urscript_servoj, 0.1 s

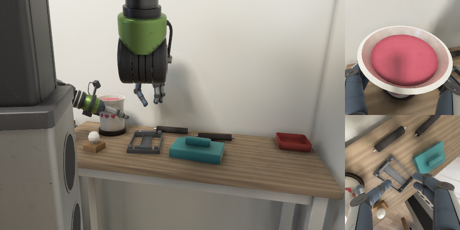R joints 8 7 100 15 -94 135, 492 -287 145, -26 -22 -94, -72 -61 34, 45, tips 0 -32 146, 12 31 147, -12 31 147. L joints -25 16 55 75 -56 12, 592 -151 73, 66 -56 -50, -65 -76 0, 108, tips 0 63 146, 12 -62 147, -12 -62 147. Torso joints 799. Base. Camera -416 -183 369, 94 -19 -29, -19 -98 2
servoj([0.1417, 0.1234, 1.7502, 0.2598, -1.6344, 2.3492]) # right
rq_move(163) # right
set_thumb([0.000, -0.032, 0.146]) # right
set_index([0.012, 0.031, 0.147]) # right
set_middle([-0.012, 0.031, 0.147]) # right
servoj([-0.4366, 0.2791, 0.9646, 1.3083, -0.9726, 0.2137]) # left
rq_move(37) # left
set_thumb([0.000, 0.063, 0.146]) # left
set_index([0.012, -0.062, 0.147]) # left
set_middle([-0.012, -0.062, 0.147]) # left
set_torso([0.799])
set_base([0.000, 0.000, 0.0000])

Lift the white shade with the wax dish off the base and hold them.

servoj([0.1410, 0.1249, 1.7483, 0.2595, -1.6338, 2.3497]) # right
set_thumb([0.000, -0.031, 0.146]) # right
set_index([0.012, 0.032, 0.147]) # right
set_middle([-0.012, 0.032, 0.147]) # right
servoj([-0.4360, 0.2803, 0.9616, 1.3095, -0.9725, 0.2114]) # left
rq_move(50) # left
set_thumb([0.000, 0.059, 0.146]) # left
set_index([0.012, -0.058, 0.147]) # left
set_middle([-0.012, -0.058, 0.147]) # left
